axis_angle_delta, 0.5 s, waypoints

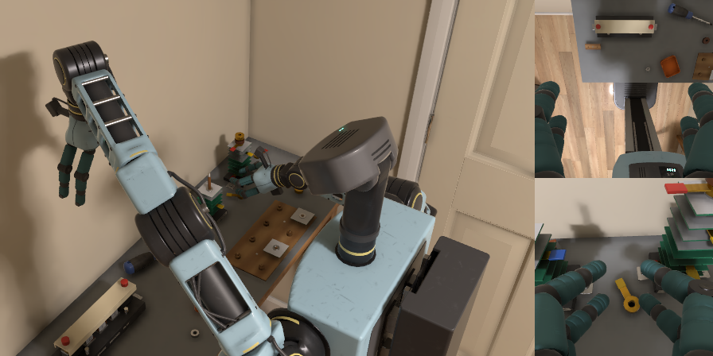R 563 -450 69, 85 -2 -53, -2 -100 0, 30, tips 19 -23 131, 19 23 131, -19 23 131, -19 -23 131. L 506 118 513, 0 0 -100, 0 -100 0, 112, tips 19 66 131, 19 -66 131, -19 -66 131, -19 66 131. Base. Camera -214 786 1302, 38 -67 -64, -86 -51 3

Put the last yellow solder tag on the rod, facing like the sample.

right position: 1.0 -1.1 -1.2; rotation: -0.06 -0.99 -0.12 1.6; gripper: 3.0; thumb: 0.0 0.0 0.1; index: 0.0 0.0 0.0; middle: 0.0 0.0 0.0; ring: 0.0 0.0 0.0
left position: 0.0 0.0 0.0; rotation: -0.96 -0.10 0.27 0.1
base: 0.0 0.0 0.0
